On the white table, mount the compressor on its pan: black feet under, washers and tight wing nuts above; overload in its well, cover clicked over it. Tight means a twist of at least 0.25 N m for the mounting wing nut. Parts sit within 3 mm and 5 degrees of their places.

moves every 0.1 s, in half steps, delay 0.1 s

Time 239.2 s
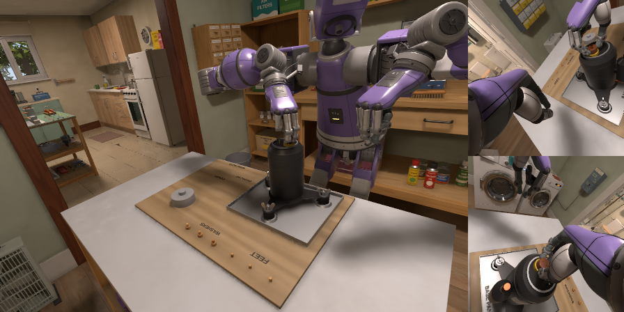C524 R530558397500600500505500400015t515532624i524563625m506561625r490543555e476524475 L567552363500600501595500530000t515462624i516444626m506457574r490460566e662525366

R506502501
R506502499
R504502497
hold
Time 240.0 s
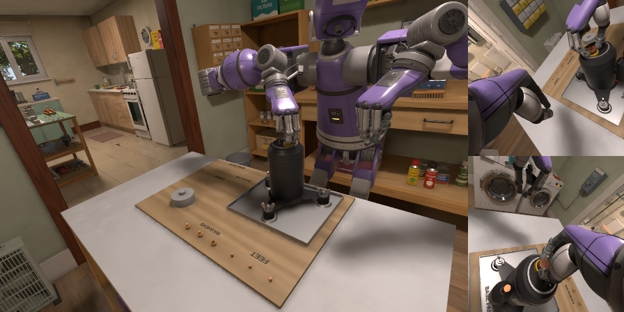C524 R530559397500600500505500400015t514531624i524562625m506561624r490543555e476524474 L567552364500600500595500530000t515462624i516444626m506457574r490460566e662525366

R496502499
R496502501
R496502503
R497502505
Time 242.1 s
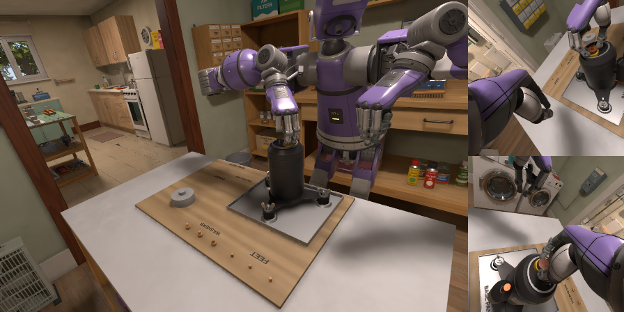C524 R530559397499600500505500400019t515528625i525564626m506561624r490543555e476524474 L567552363500600500595500530000t515462624i516444626m506457574r490460566e662525366

Rt500494500i500507500m500509501r500499502
Rt500492500i499508500m500513501r500499505
Rt500494500m501514501r500499506
Rm501505501r500499505
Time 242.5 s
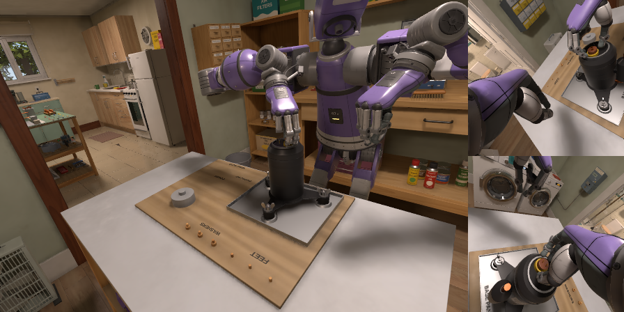C524 R530559397499600500505500400034t515522624i524571625m506572625r490542559e476524474 L567552363500600500595500530000t515462624i516444626m506457574r490460566e662525366

Rm501499500r500499505
Rm500497500r500498504
Rr500499503
hold
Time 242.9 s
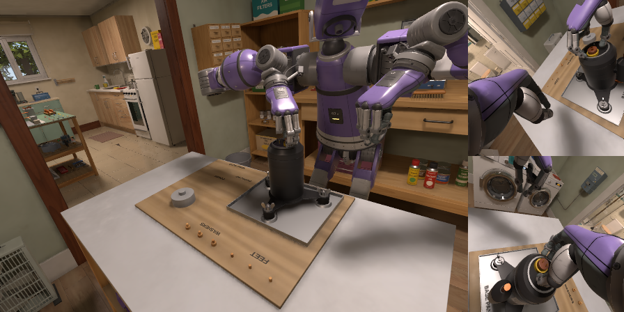C524 R530559397499600500505500400038t515520624i524573625m506573625r490540565e476524474 L567552363500600500595500530000t515462624i516444626m506457574r490460566e662525366

hold
R496476501500502500500t500499500i500501500m500501500
R488454500500504500500
R455460499500516500500
R421482498502530500500
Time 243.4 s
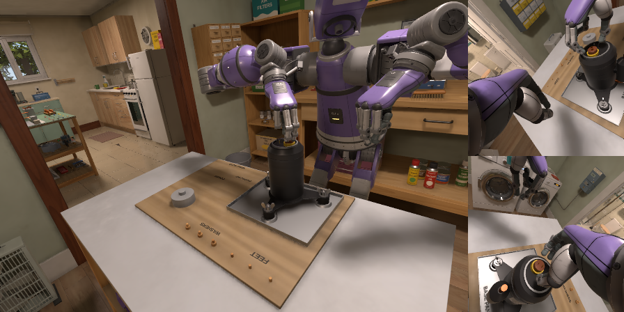C524 R529554397499600500504500400039t515520624i524574625m506574625r490540566e476522474 L567552363500600500595500530000t515462624i516444626m506457574r490460566e662525366

R403500501500536500500
R399510499500538500500
R395516500500540500500e493504535
R399514499500538500500e495500531
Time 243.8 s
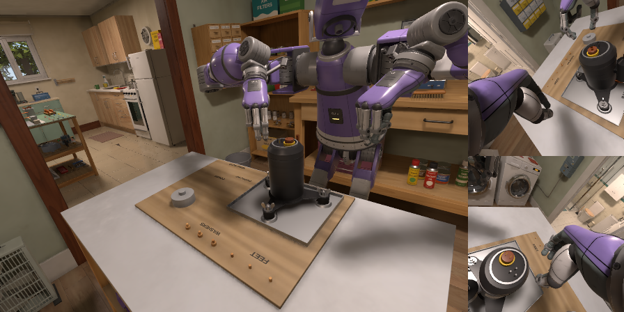C524 R510553397500600501479501402039t515520624i524574625m506574625r490540566e474522482 L567552363500600500595500530000t515462624i516444626m506457574r490460566e662525366

R397514500500538500500
R397520502500538500500
R398526507500538502500
R397534514500538502500
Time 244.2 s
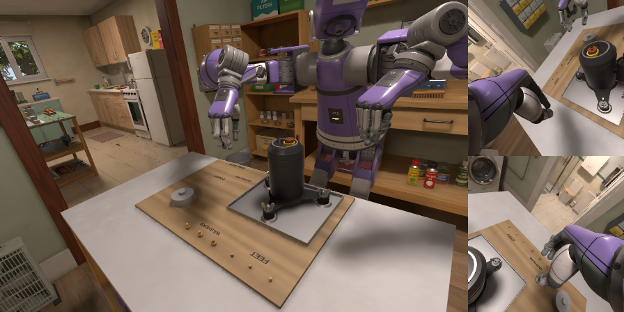C524 R488557397501600501453501412039t515520624i524574625m506574625r490540566e473523488 L567552363500600500595500530000t515462624i516444626m506457574r490460566e662525366

R400544521498534502500
R407552528498530500500e497516535
R415560537500526500500
R420564543500524502500
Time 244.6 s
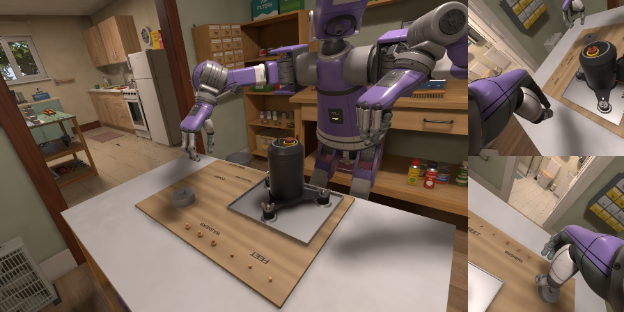C524 R467565401501600500432501427039t515520624i524574625m506574625r490540566e472527494 L567552363500600501595500530000t515462624i516444626m506457574r490460566e662525366

R426568546500522502500
R428572547500520500500
R433572549500518500500
R440568544500516500500
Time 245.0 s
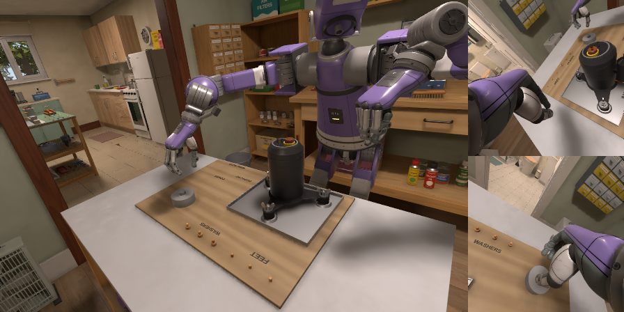C524 R450580411501600500421501439039t515520624i524574625m506574625r490540566e472532502 L567552363500600500595500530000t515462624i516444626m506457574r490460566e662525366

R458560531500512502500
R480548515
R494526503498502500500e500502502
hold
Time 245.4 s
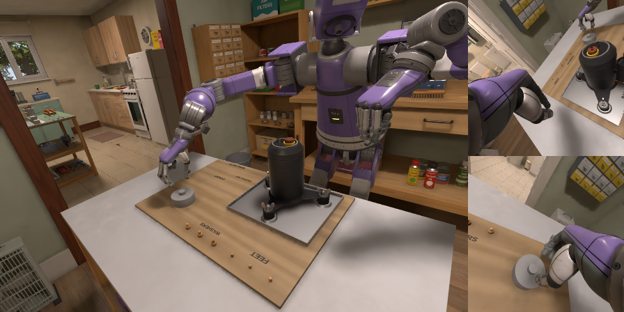C524 R441593418500600501416501446039t515519624i524574625m506574625r490540566e473537505 L567552363500600500595500530000t515462624i516444626m506457574r490460566e662525366

hold
hold
R505516495500500502500
R508532489
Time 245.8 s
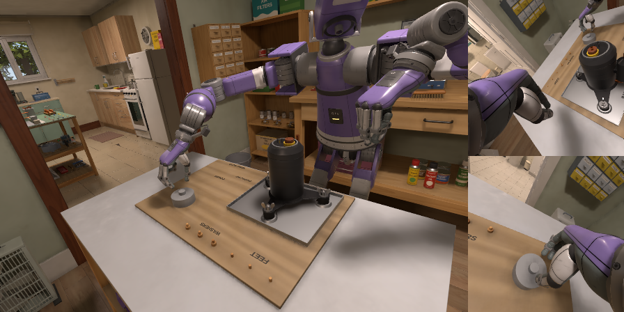C524 R441593417501600500416500446039t515519624i524574625m506574625r490540566e473536506 L567552363500600500595500530000t515462624i516444626m506457574r490460566e662525366

R507538491
R501534496
R500522502
R500508500
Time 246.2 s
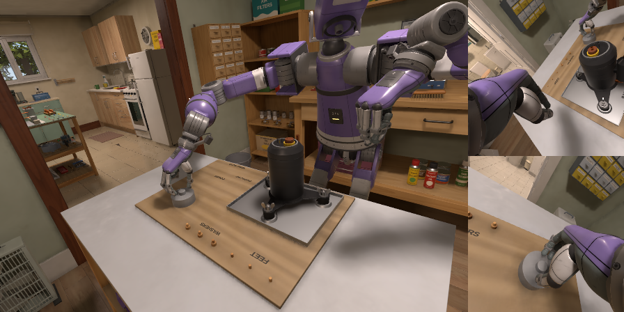C524 R442600416500600500416500446039t515519624i524574625m506574625r490540566e473540504 L567552363500600500595500530000t515462624i516444626m506457574r490460566e662525366

hold
Rt500502500i500498500m500498500
Rt500508500i500492500m500492500
Rt500512500i500489500m500489500
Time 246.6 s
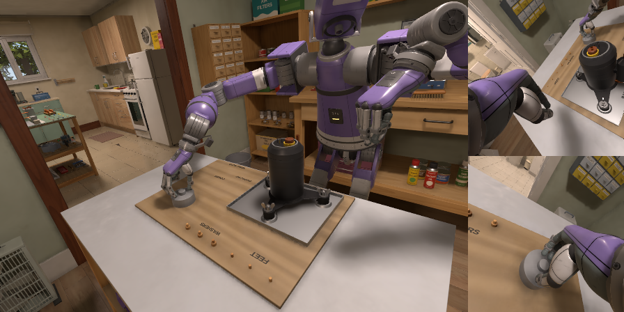C524 R442601416500600500416500446037t515520624i524573625m506573625r490540566e474540503 L567552363500600500595500530000t515462624i516444626m506457574r490460566e662525366

Rt500511500i500489500m500489500
Rt501502500i500499500m500499500
Rt501508498i499497499m500496499r500500498
Rt502516495i499493498m499493497r500500497
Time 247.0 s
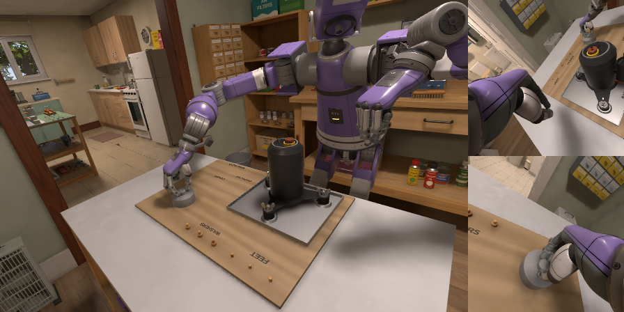C524 R442601416500600500416500446019t515529624i524564625m506564625r490540566e474540503 L567552363500600500595500530000t515462624i516444626m506457574r490460566e662525366

Rt502519493i499490497m499490496r500500497
Rr500500497
Rt501518494i498489497m500490496r500500497
Rr500500497
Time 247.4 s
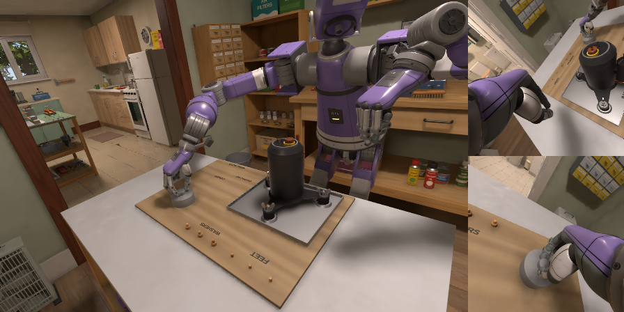C524 R442601416500600500416500446015t516533623i524563625m506562625r490540562e474540503 L567552363500600500595500530000t515462624i516444626m506457574r490460566e662525366

Rr500500497
Ri498490497m500491496r500501497
R500496500
R502474500
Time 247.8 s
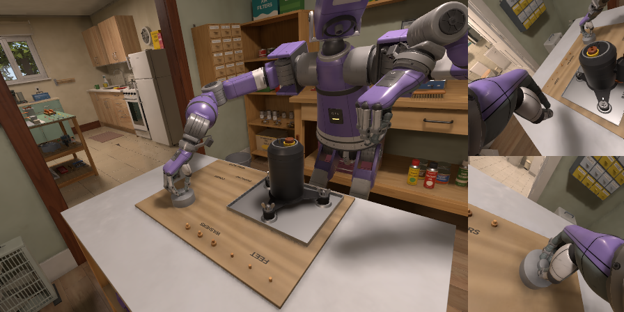C524 R442601416500600500416500446015t515532624i524562625m506562625r490541558e474540503 L567552363500600500595500530000t515462624i516444626m506457574r490460566e662525366

R506448499500496500500r500501499
R524426498500488500500
R542410498500480500500
R554404498502472500500r500501499e497458521
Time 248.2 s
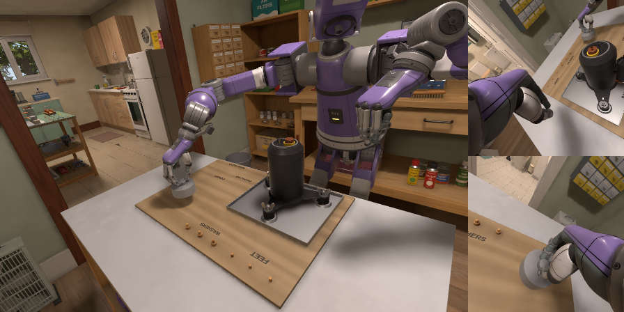C524 R446589416500600500419500441015t515532624i523562625m506562625r490542557e473537505 L567552363500600501595500530000t515462624i516444626m506457574r490460566e662525366

R558404497502470500500
R562406497500470500500
R564406494500470498500
R570412491502470498500
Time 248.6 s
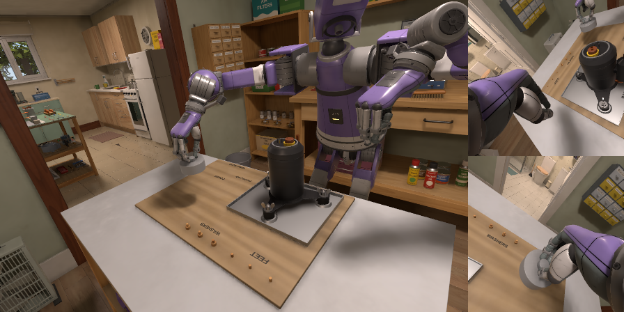C524 R458569415499600500434499425015t515532624i523562625m506562625r490543556e473529509 L567552363500600501595500530000t515462624i516444626m506457574r490460566e662525366

R579420488502470500500
R589432484500472500500e499470478
R594442482500476498500e498470474
R598456479502478498500
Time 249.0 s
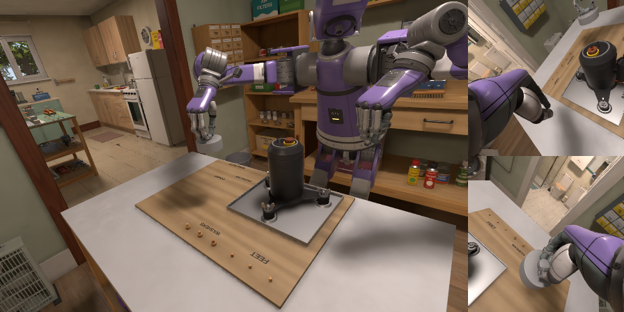C524 R476553412499600500451499413015t515532624i523562625m506562625r490543556e472523506 L567552363500600500595500530000t515462624i516444626m506457574r490460566e662525366

R602468476502480500500
R605474474500482500500
R609478471500482498500
R607480472500484498500e508474432
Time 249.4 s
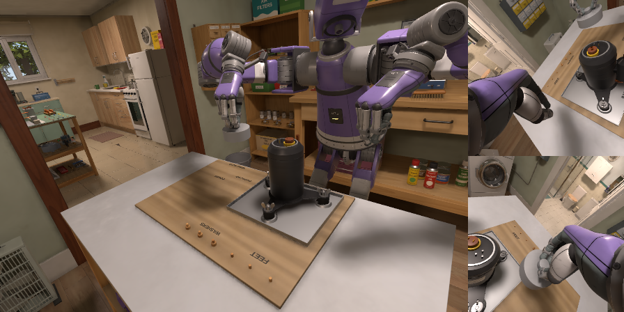C524 R498546407499600500464500407015t515532624i523562625m506562625r490543556e472519496 L567552363500600500595500530000t515462624i516444626m506457574r490460566e662525366

R607482474500484500500e513470427
R603484474500484500500e517472427
R595488475500484498500
R568502482500490498500
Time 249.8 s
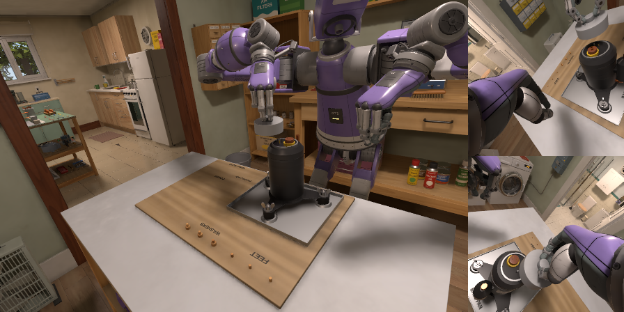C524 R520543401499600500475500403015t515532624i523562625m506562625r490543556e475513481 L567552363500600500595500530000t515462624i516444626m506457574r490460566e662525366

R537518490500494500500
R514518498
hold
R500500500
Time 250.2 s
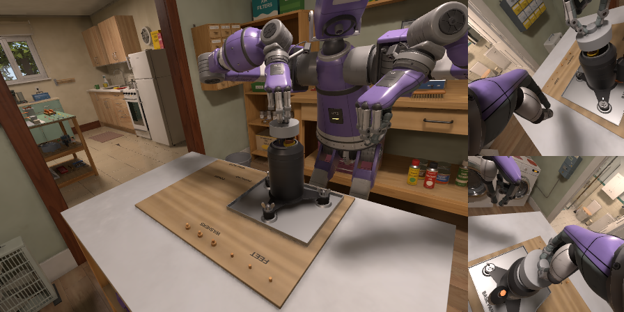C524 R527545400499600501479500402015t515532624i523562625m506562625r490543556e477513473 L567552363500600500595500530000t515462624i516444626m506457574r490460566e662525366

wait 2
R498502500500500498500t500518494i499490496
R498506498
R500508498
R500510500
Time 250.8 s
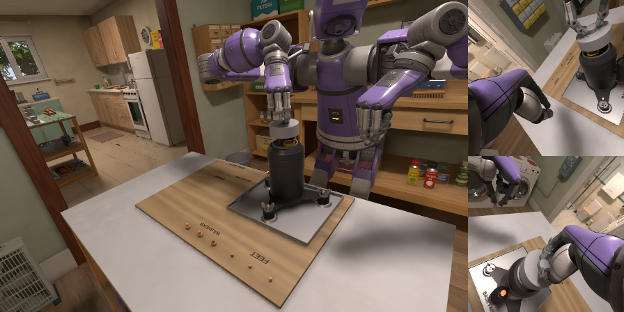C524 R527545400500600500479500402015t514532624i524561625m506562625r490543556e477513473 L567552363500600500595500530000t515462624i516444626m506457574r490460566e662525366

R500512500
R500512500
R500512500
R500512500
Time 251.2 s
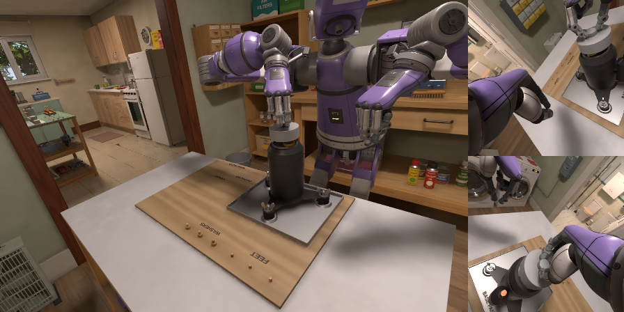C524 R527548399500600500479500402015t514532624i524561625m506562625r490543556e477515473 L567552363500600500595500530000t515462624i516444626m506457574r490460566e662525366

R500512500t503518494i498491497
R500510500
R500510500
R500512500
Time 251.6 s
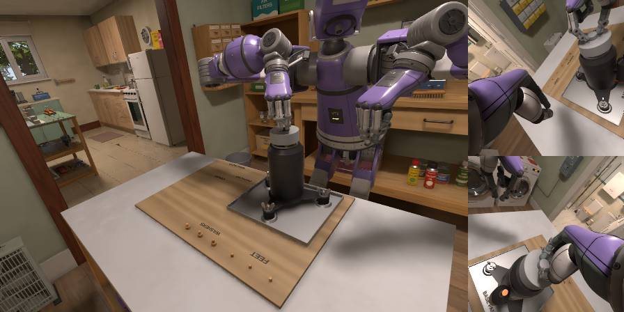C524 R527550399500600500479500402015t514532624i524561625m506562625r490543556e477516473 L567552363500600500595500530000t515462624i516444626m506457574r490460566e662525366

R500512500
R500510500
R500506500
hold
